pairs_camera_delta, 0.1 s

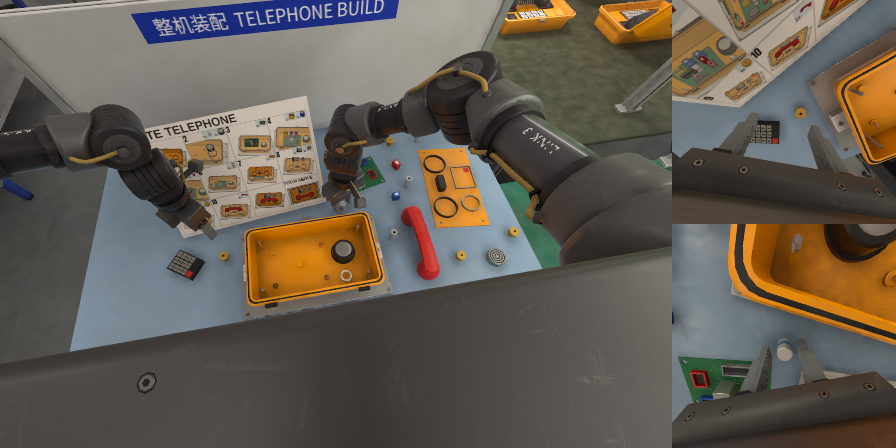R 19 -59 843, 0 44 90, -76 58 -29, 36. L -328 5 699, 0 45 90, 82 51 -25, 70. Base. Camera 1559, 0 -45 -90

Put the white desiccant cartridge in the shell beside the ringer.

R: position x=+0 y=+1 z=+3 rotation rx=+0.1 ry=+0.0 rz=+0.1 | L: position x=+0 y=+0 z=+0 | base forward=+0 left=+0 turn_left=+0.0
